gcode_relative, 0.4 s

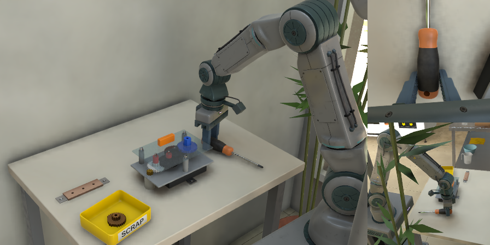R 484 60 867, 0 1 -100, -34 94 1, 33. Camera -422 875 1617, 68 -54 -49, -61 -79 2

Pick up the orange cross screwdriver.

G91 G1 X11.1 Y2.8 Z22.4 A0.0 B-0.2 C3.6 S0.1
